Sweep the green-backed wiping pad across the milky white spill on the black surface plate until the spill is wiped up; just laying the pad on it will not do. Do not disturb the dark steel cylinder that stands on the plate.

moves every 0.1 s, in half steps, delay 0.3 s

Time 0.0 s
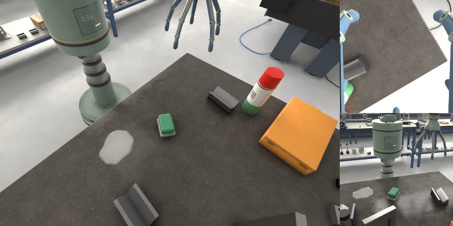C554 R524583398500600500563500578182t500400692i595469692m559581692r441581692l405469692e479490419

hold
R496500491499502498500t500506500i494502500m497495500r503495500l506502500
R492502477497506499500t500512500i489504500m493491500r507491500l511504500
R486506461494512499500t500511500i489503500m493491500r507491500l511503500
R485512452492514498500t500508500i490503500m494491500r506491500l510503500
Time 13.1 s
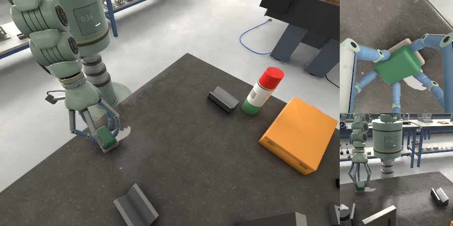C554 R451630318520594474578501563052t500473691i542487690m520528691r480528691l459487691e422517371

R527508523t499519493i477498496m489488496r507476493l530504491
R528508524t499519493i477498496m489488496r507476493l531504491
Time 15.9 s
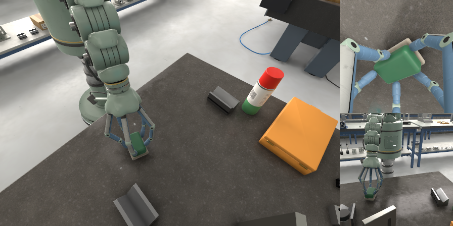C554 R477627309514595472590500544052t500473691i542486690m520528691r480528691l460487691e442530373

R474508486t499520493i477499496m488489496r507477493l531502492
R473508489t499519493i477499496m488489496r507477493l531502492
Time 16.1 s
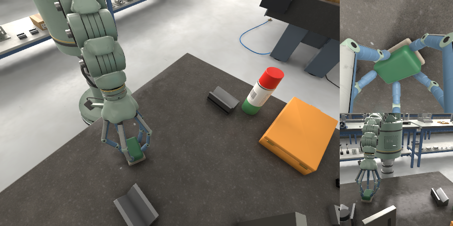C554 R475630306514595471590500543052t500473691i542486691m520528691r480528691l460487691e441538372

R471508488t499519493i477499496m488489496r507477493l531502492
R468508488t499519493i477499496m488489496r507477493l531502492
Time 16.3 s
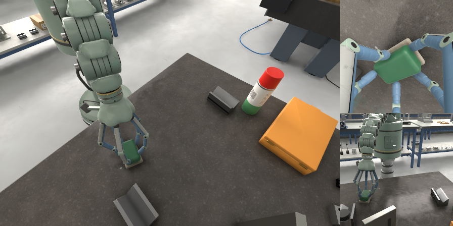C554 R473630304514595471590500543052t500473691i542486690m520528691r480528691l460487691e439541372

R468508488t499519493i477499496m488489495r507477493l531501491
R469508490t499519494i477499496m488489496r507477493l531501492
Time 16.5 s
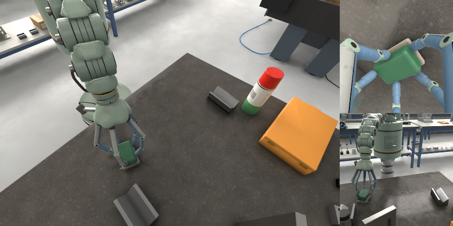C554 R470630303514595471590500543052t500473691i542486690m520528691r480528691l460487691e438541371

R469508490t499519494i477499496m488489496r507477493l531501492
R473508492t499519494i477499496m488489496r507477493l531501492
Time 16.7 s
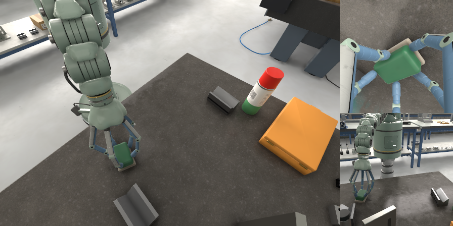C554 R467630301514595471590500543052t500473691i542486690m520528691r480528691l460487691e436540370

R484508498t499519493i477499496m488489496r507477493l531501491
R499508506t499519493i477499496m488489496r507477493l531501491
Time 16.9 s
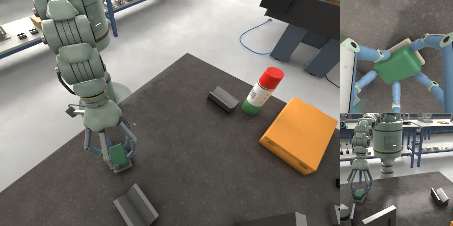C554 R465630300514595471590500543052t500473691i542486690m520528691r480528691l460487691e434540369

R512508511t499519493i477499496m488489496r507477493l532501491
R524508515t499519493i477499496m488489496r507477493l532501491
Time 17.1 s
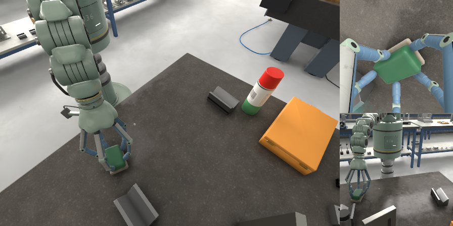C554 R462630299514595471590500543052t500473691i542486690m520528691r480528691l459487691e432540368

R533508516t499519493i477499496m488489496r507477493l532501491
R533508516t499519493i477499496m488489496r507477493l532501491
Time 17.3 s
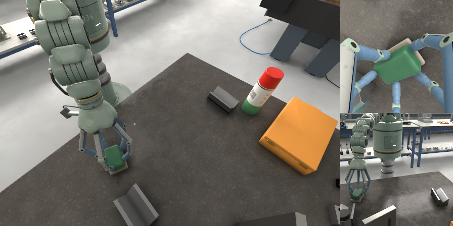C554 R462630299514595470590500543052t500473691i542486690m520528691r480528691l459487691e432539368

R529504514t499519493i477499496m488489496r507477493l532501491
R529498514t499519493i477499496m488489496r507477493l532501491
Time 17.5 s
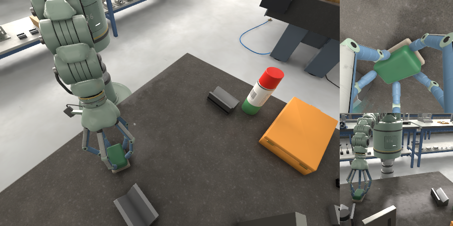C554 R465630301514595471590500543052t500473691i542486690m520528691r480528691l459487691e433539369

R526484517499502498500t499519494i477499496m488489496r507477494l532500492
R526472521499506498500t499519494i477499496m488489496r507477494l532500492e531444513
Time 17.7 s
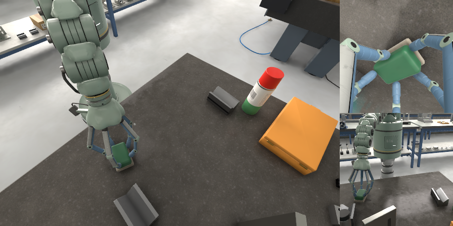C554 R467630302513595471590501543052t500473691i542486690m520528691r480528691l459487691e435539370

R537468533500508500500t499519494i477499496m488489496r507477494l532500492
R548476540500510500500t499520493i477499496m488489496r507477493l532500491
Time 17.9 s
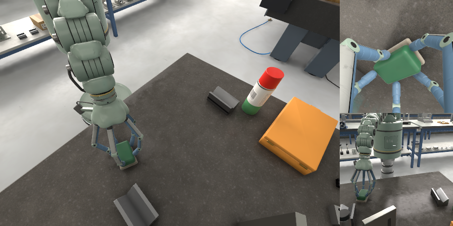C554 R470630304513595471590500543052t500473691i542486690m520528691r480528691l460487691e437538370

R548488543500510500500t499520493i477499496m488489496r507477493l532500492
R539496536501508502500t499519493i477499496m488489496r507477493l531500492
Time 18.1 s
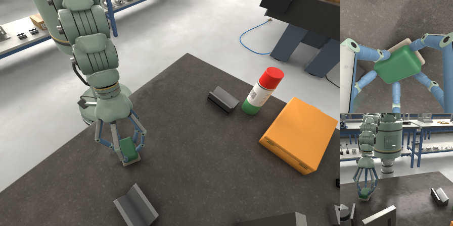C554 R473626306513594470591500541052t500473691i542486690m520528691r480528691l460487691e440532372

R522498519t499519494i477499496m488489496r507477494l531500492
Rt499520493i477499496m488489496r507477493l532500492
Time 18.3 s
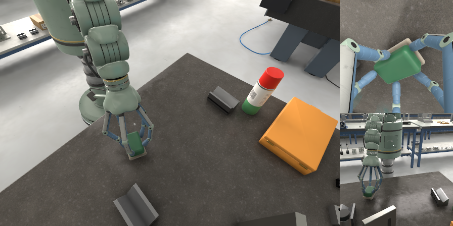C554 R478624310513594469593500537052t500473691i542486690m520528691r480528691l460487691e444527375

R500498500t499520493i477499496m488489496r507477493l532500492
Rt499519494i477499496m487489496r507477494l532500492
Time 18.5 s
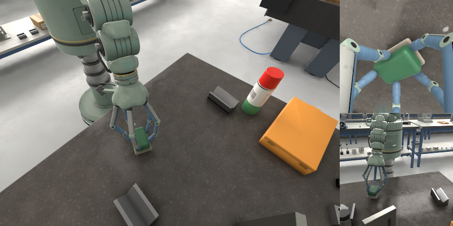C554 R482624314511595469594500535052t500473691i542486690m520528691r480528691l460487691e449525377

R500500500t499519494i477499496m487489496r507477494l531500492
R490502507t499519493i477499496m487489496r507477493l531500492
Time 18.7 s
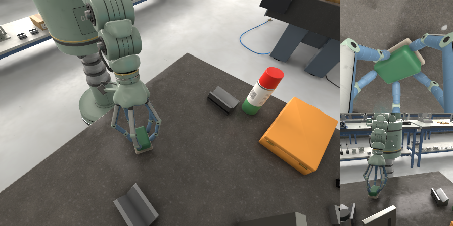C554 R482624314511595469594501535052t500473691i542486690m520528691r480528691l460487691e449525378

R477504516t499520493i477499496m487489496r507477493l532500492
R457506529t499520493i477499496m487489496r507477493l532500492
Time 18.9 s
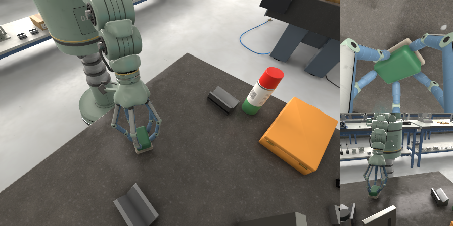C554 R482624314511595469594500535052t500473691i542486691m520528691r480528691l460487691e449525378

R440510543t499519493i477499496m487489496r507477493l532500492
R433508550t499519494i477499496m487489496r507477494l531500492
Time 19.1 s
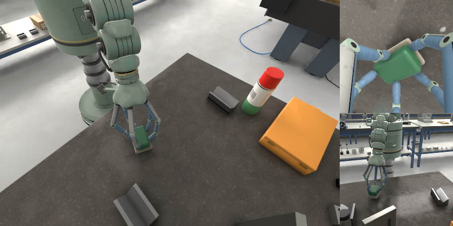C554 R481624315511595469594500535052t500473691i542486691m520528691r480528691l460487691e449524378

R433508550t499520493i477499496m487489496r507477493l531500492
R446516546t499520493i477499496m487489496r507477493l532500492
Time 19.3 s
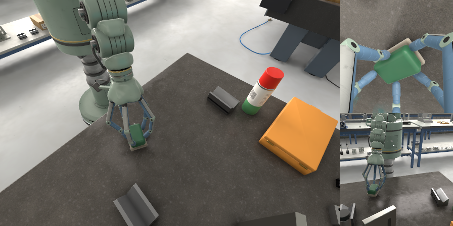C554 R476625318511594469594500535052t500473691i542486691m520528691r480528691l460487691e447520379

R466520540t499519494i477499496m487489496r507477494l532500492
R490522531t499519494i477499496m487489496r507477494l531500492
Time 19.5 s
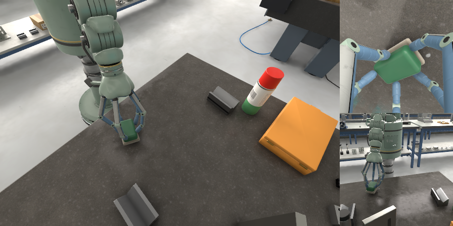C554 R468626324511594469594500535052t500473691i542486691m520528691r480528691l460487691e443515380

R505518521503500501500t499519493i477499496m487490496r507477493l531500492
R518510512t499520493i477499496m487490496r507477493l531500492
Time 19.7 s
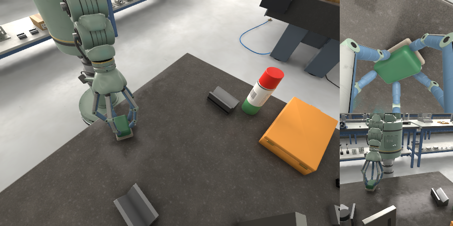C554 R463628328511594469594500535052t500473691i542486691m520528691r480528691l460487691e440512381

R525508512t499519493i477499496m487490496r507477493l532500492
R529508512t499519494i477499496m487490496r507477494l532500492
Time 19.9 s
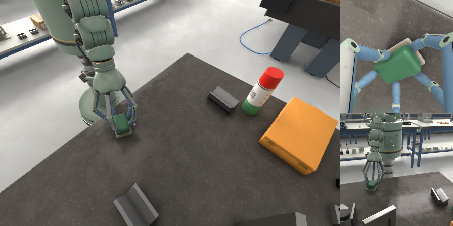C554 R462630331511594469594500535052t500473691i542486690m520528691r480528691l460487691e439512382

R529508512t499519494i477499496m487490496r507477494l532500492
R529508512t499519494i477499496m487490496r507477494l532500492
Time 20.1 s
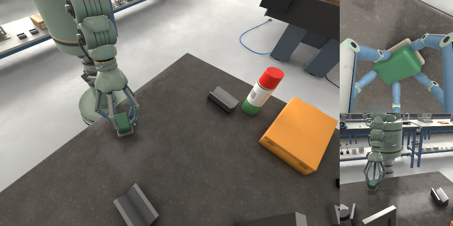C554 R464630332511595470594500535052t500473691i542486690m520528691r480528691l459487691e440512382

R529508512t499519493i477499496m487490496r507477493l532500492
R529508512t499519493i477499496m487490496r507477493l532500492
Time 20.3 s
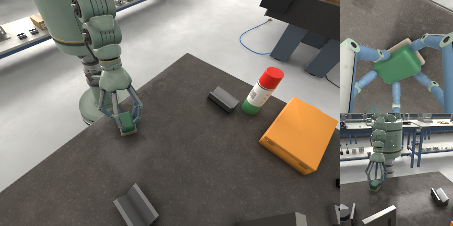C554 R467630333511595470594500535052t500473691i542486690m520528691r480528691l459487691e443512383

R528508513t499519493i477499496m487490496r507477493l532500492
R528508513t499519494i477499496m487490496r507477494l532500492
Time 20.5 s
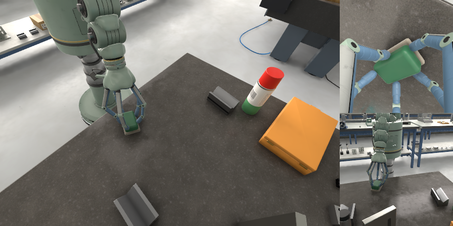C554 R470630334511595470594500535052t500473691i542486690m520528691r480528691l459487691e445513384

R527508511t499519494i477499496m487490496r507477494l532500492
R526504509t499519494i477499496m487490496r507477493l532500492
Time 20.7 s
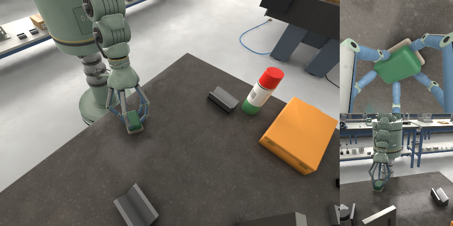C554 R473630335511595470594500535052t500473691i542486690m520528691r480528691l459487691e447513385

R523498509t499519493i477499496m487490496r507477493l532500492
R527486504500504500500t499519493i477499496m487490496r507477493l532500492
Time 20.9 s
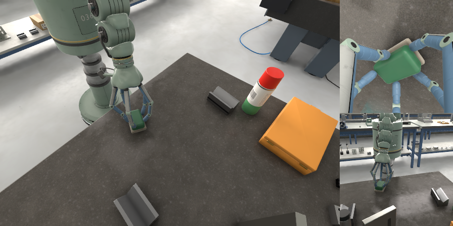C554 R475630336511595470594500535052t500473691i542486690m520528691r480528691l459487691e449513386

R531472496500506500500t499520493i477499496m487490496r507477493l531500492
R548470489499508498500t499520493i477499496m487490496r507477493l531500492
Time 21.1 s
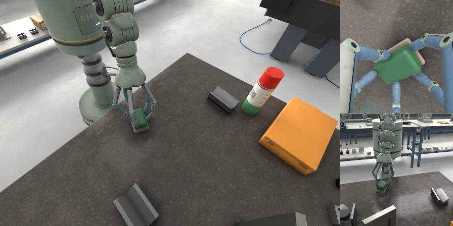C554 R478630337511595470594500535052t500473691i542486690m520528691r480528691l460487691e450514387

R565476485499510498500t499519494i477499496m487490496r507477494l531500492
R578490484500512500500t499519494i477499496m487490496r507477494l531500492
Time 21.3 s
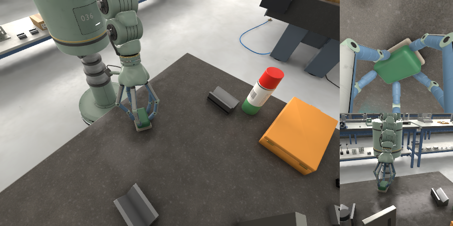C554 R480628338510595469594501533052t500473691i542486690m520528691r480528691l460487691e452513388

R580500480499512498500t499519493i477499496m487490496r507477493l531500492
R565514485499510498500t499520493i477499496m487490496r507477493l531500492
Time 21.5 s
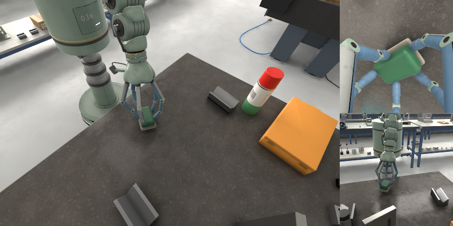C554 R486625336510595469595500530052t500473691i542486690m520528691r480528691l460487691e455512389

R547518490499506498500t499520493i477499496m487490496r507477493l531500492
R524514496t499519493i477499496m487490496r507477493l531500492
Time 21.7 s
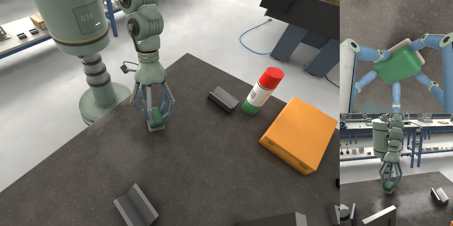C554 R494624335508595469597500526052t500473691i542486691m520528691r480528691l460487691e459515390

Rt499519493i477499496m487490496r507477493l531500492
Rt499520493i477499496m487490496r507477493l531500492
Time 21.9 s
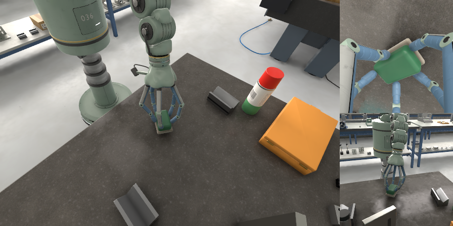C554 R500626333507595469597500523052t500473691i542486691m520528691r480528691l460487691e463522390

R500498500t499519493i477499496m487490496r507477493l531500492
Rt499519494i477499496m487490496r507477494l531500492
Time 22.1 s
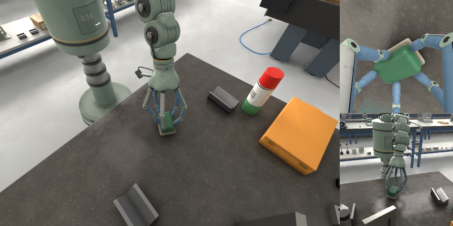C554 R502628333507595469598500522052t500473691i542486691m520528691r480528691l460487691e465527390

R500502500t499519494i477499496m487490496r507477494l531500492
R500506500t499519493i477499496m487490496r508477493l531500492
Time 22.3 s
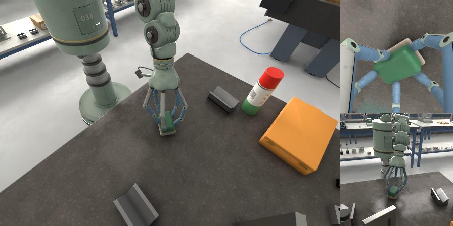C554 R502627333508595468597500522052t500473691i542486691m520528691r480528691l460487691e465527390

R500512500t499520493i477499496m487490496r508477493l531500492
R500514500t499520493i477499496m487490496r507477493l531500492
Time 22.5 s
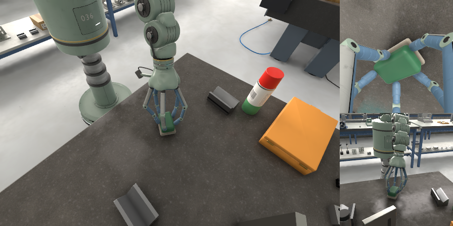C554 R502627333508595468597500522052t500473691i542486691m520528691r480528691l460487691e465526391

R500512500t499519493i477499496m487490496r507477493l531500492
Rt499519494i477499496m487490496r508477494l531500492
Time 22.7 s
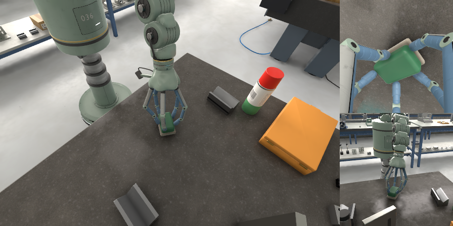C554 R502628333508595468597500522052t500473691i542486691m520528691r480528691l460487691e465527390

Rt499519493i477499496m487490496r508477493l531500492
Rt499519493i477499496m487490496r508477493l531500492
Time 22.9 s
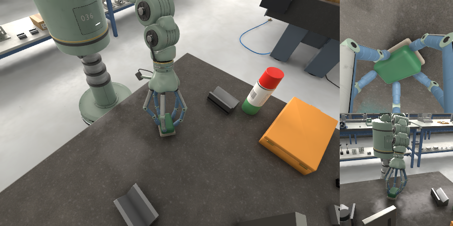C554 R502630333508595469597500522052t500473691i542486691m520528691r480528691l460487691e465529390

Rt499519493i477499496m487490496r508477493l531500492
Rt499517494i480502496m488491496r508480494l527504493
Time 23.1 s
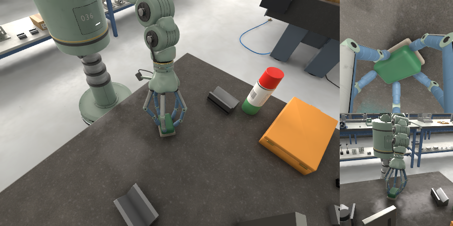C554 R502630333508595468597500522052t500473691i542486690m520528691r480528691l460487691e465529390

Rt500508498i491500499m495496499r503491498l513500498
Rt500499500i500500501m500501500r500501500l499500500
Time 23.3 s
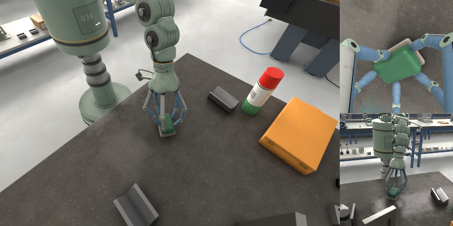C554 R502630333507595469597500522052t500473691i542486690m520528691r480528691l460487691e465529390

Rt500499500i501500500
Rt500499500i502499500m501501500r499501500l498499500
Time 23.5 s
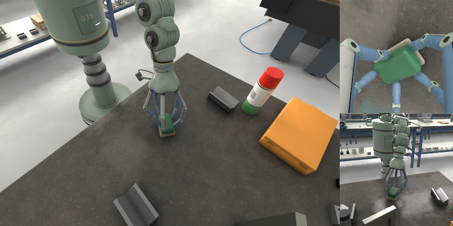C554 R502630333507595469597500522052t500473691i542486690m520528691r480528691l460487691e465529390

Rt500499500i502499500m501502500r499501500l498499500
Rt500497500i503499500m502503500r498503500l496499500
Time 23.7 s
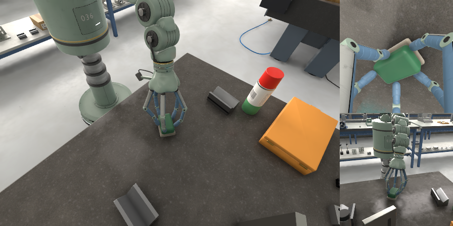C554 R502630333507595469597500522055t500471691i543486691m521529691r479529691l459487691e465529390

R501502497t500485500i509497500m506508500r494508500l489496500
Rt500480500i513496500m508511500r492511500l482494500
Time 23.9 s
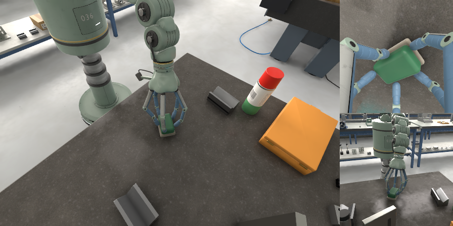C554 R502630333508595468597500522056t500471691i544486691m522530691r478530691l458486691e465529390

R500500500500502500500t500480500i516495500m510513500r491513500l482494500
Rt500488500i510497500m506508500r494508500l492497500
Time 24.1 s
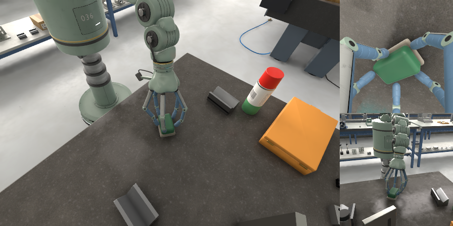C554 R502630333508595468597500522062t500468691i546485691m523532691r477532691l456486691e465529391

Ri503499500l500500501
Ri498501500l504501500
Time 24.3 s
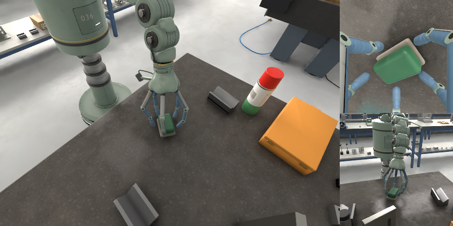C554 R502630333508595468597500522085t500452691i555482691m529540691r471540691l443482691e465530390

R500486500i496501500l505502500
R500468500i496501500l505502500
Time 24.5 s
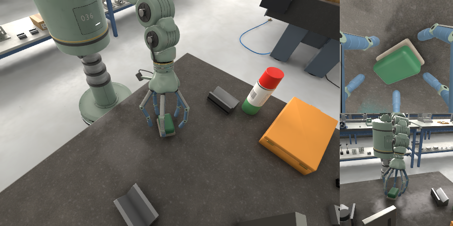C554 R502630333507595468598500522099t500444691i562480691m533545691r467545691l438480691e465529391

R500448500i496501500l504501500
R500436500i496501500l503501500
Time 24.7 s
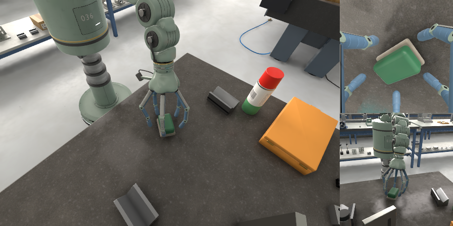C554 R502630333507595468598500522100t500444691i561480691m533545691r467546691l441481691e465529391

R496422505i496501500
R496406508
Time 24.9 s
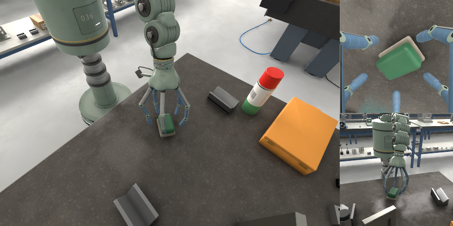C554 R502626333507594468598500522100t500444691i558481691m533545691r467546691l444482691e465526391

R492400510
R488408515
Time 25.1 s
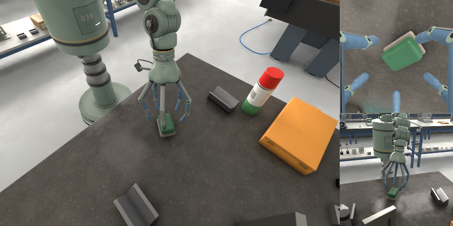C554 R502619333507594468598500522100t500444691i556482691m533545691r467546691l446482691e465520391

R488426515
R492440510
